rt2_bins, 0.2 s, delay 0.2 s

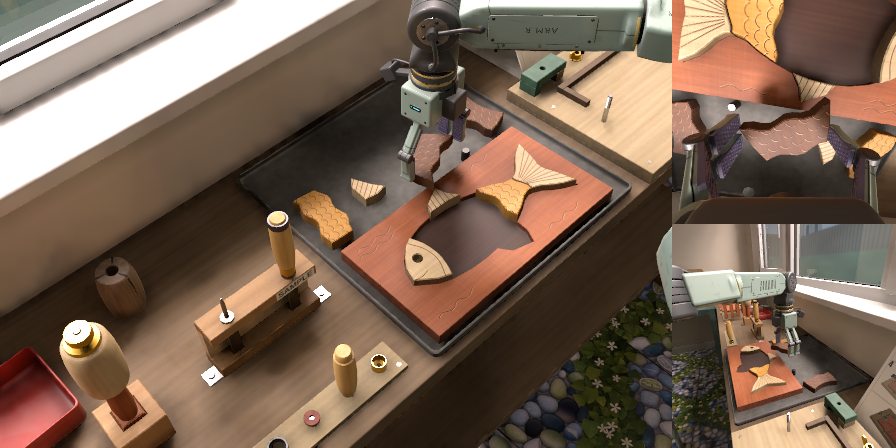R 725 124 77, 1 0 -100, -55 83 -1, 103. Base. Camera -25 446 876, 63 -14 -76, -29 -95 -7

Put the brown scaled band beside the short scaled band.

0 117 123 130 128 127 73 49 128 128 128
